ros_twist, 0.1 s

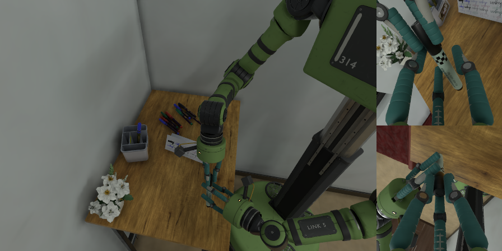R 420 -128 172, 17 27 -95, 7 -96 -27, 17. L 431 -117 131, 20 -95 -24, -96 -15 -21, 42. Camera 664 133 799, -37 -57 -73, -84 55 -1

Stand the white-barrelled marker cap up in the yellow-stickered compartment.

right_twist: {linear: {x: 0.006, y: -0.023, z: 0.010}, angular: {x: 0.00, y: 0.01, z: -0.04}}
right_gripper: {position: 0.000}
left_twist: {linear: {x: -0.014, y: 0.083, z: 0.022}, angular: {x: 0.00, y: 0.00, z: 0.00}}
left_gripper: {position: 0.042}
